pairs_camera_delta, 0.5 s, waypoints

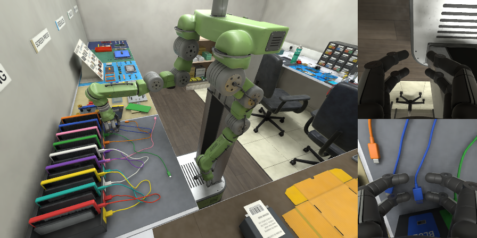R -374 62 957, 18 78 60, 20 57 -80, 24, tips 18 -20 130, 18 20 130, -18 21 131, -18 -20 130. L 204 432 1122, 21 70 68, -35 -60 72, 30, tips 18 23 147, 18 -23 147, -18 -23 147, -18 23 147. Base. Camera 1495, 4 -78 -63

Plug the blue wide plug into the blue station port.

R: position x=+3 y=-21 z=-18 rotation rx=+0.8 ry=-6.8 rz=+8.4 grip=+1 thumb thumb_x=+0 thumb_y=-1 thumb_z=+0 index index_x=+0 index_y=+0 index_z=+0 middle middle_x=+0 middle_y=-1 middle_z=+0 ring ring_x=+0 ring_y=+1 ring_z=+0 | L: position x=+0 y=+0 z=+0 rotation rx=+0.1 ry=+0.0 rz=+0.0 grip=+1 thumb thumb_x=+0 thumb_y=+0 thumb_z=-1 index index_x=+0 index_y=+0 index_z=+0 middle middle_x=+0 middle_y=+0 middle_z=+0 ring ring_x=+0 ring_y=+0 ring_z=+1 | base forward=+0 left=+0 turn_left=+0.0
